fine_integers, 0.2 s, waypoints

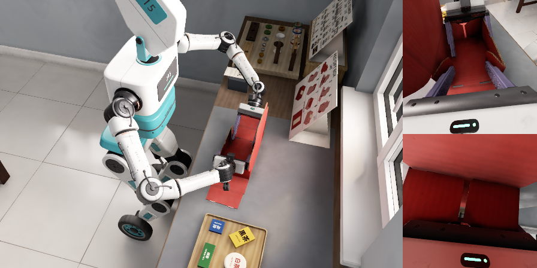R 461 -17 18, 0 85 -53, -100 -1 -3, 118. L 478 65 33, -3 -82 -58, -100 4 0, 88. Base. Camera 629 -1070 1298, -20 65 -74, 95 32 2
46137,-1714,1815,-16250,15816,8712,11827,47764,6512,3268,16096,-16677,8315,8762,0,0,0

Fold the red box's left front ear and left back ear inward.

45814,-1518,488,-15944,15877,9121,11775,48177,11656,3663,15892,-17241,8197,7761,-3,7,1
